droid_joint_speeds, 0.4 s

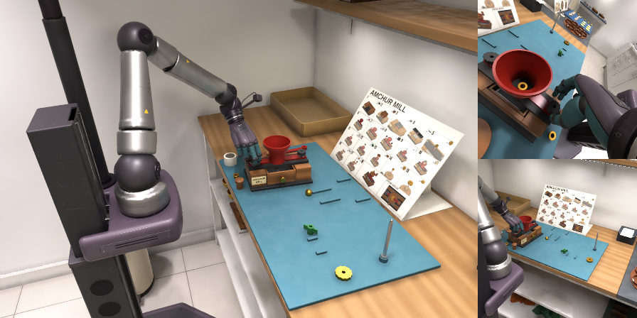R joints -71 33 -40 106 -17 62 132, 431 162 110, 14 1 -99, 9 -100 0, 36, tips 9 19 124, 24 70 126, 6 70 125, -10 41 66, -21 40 59. Torso joints 687. Base. Camera 113 -862 748, 22 83 -51, 96 -28 -5

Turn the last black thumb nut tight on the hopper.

[0.07, -0.04, -0.04, 0.07, -0.04, -0.09, -0.07, 0.77, 0.009, 0.008, 0.001, 0.000, 0.000, 0.000, 0.000, 0.000, 0.000, 0.000, 0.000, 0.000, 0.000, 0.000, 0.000, 0.000, 0.000, 0.000, 0.000]
